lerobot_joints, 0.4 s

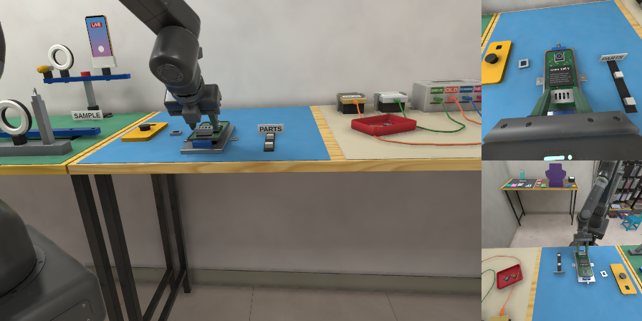R joints 5 28 104 69 27 85, 543 28 922, 60 37 -71, 53 -85 0, 44. Torso joints 417. Camera 23 -518 1100, 72 61 -35, 63 -78 -6
{"j1.pos": 5.1, "j2.pos": 27.5, "j3.pos": 103.7, "j4.pos": 68.9, "j5.pos": 27.0, "j6.pos": 85.4, "grip.pos": 40, "t1.pos": 417.0}

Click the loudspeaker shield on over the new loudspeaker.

{"j1.pos": 4.9, "j2.pos": 27.5, "j3.pos": 103.8, "j4.pos": 69.0, "j5.pos": 26.9, "j6.pos": 85.5, "grip.pos": 35, "t1.pos": 417.0}
